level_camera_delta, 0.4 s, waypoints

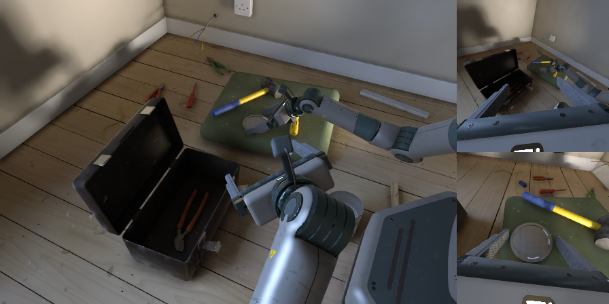R 105 927 1108, -64 66 40, 53 0 85, 128. L 61 506 480, -16 51 85, 89 -31 35, 128. Camera 1023, -1 70 71, 100 1 0

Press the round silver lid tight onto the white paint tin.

R500502500500500500460 L500500500
